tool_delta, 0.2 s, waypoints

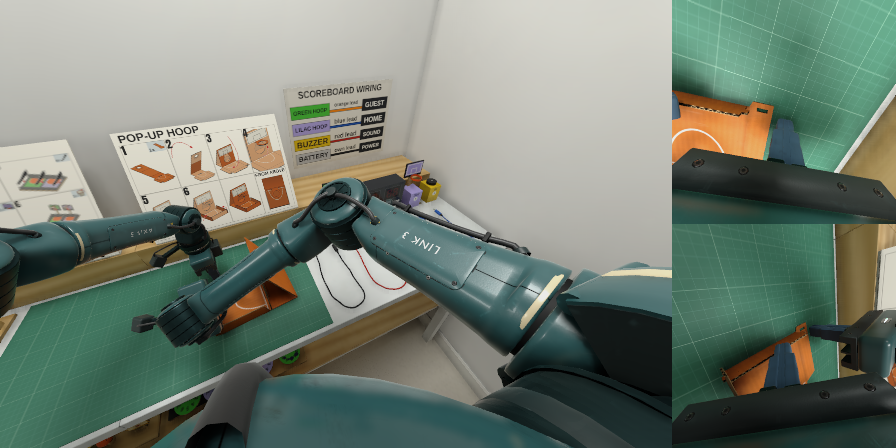R -307 503 281, -34 76 56, -37 -65 66, 0. L -348 534 387, 0 100 0, -50 0 87, 0. Base. Camera 546, 0 66 75, 100 0 0

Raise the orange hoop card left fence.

R497491510503499500500 L500496509502500502500 B500500500
